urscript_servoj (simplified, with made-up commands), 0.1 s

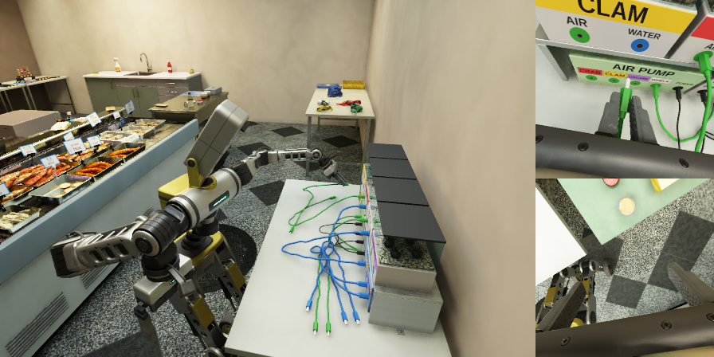R joints 165 70 -138 87 -69 115 -168, 350 -460 361, 0 0 -100, 0 -100 0, 110. L joints 119 110 -110 88 -91 51 -12, 388 657 172, 71 14 -69, 20 -98 1, 14. Torso joints 378. Base. Camera 762 -749 911, -45 77 -45, 87 50 -2
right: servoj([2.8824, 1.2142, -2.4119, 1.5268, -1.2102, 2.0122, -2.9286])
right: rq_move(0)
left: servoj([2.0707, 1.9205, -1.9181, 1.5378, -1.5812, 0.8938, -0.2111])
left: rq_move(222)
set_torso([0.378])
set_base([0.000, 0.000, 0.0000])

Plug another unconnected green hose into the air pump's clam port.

right: servoj([2.8819, 1.2150, -2.4124, 1.5279, -1.2108, 2.0111, -2.9282])
left: servoj([2.0642, 1.8861, -2.0909, 1.4960, -1.6199, 0.7522, -0.1292])
left: rq_move(254)
set_base([0.000, 0.000, -0.0001])
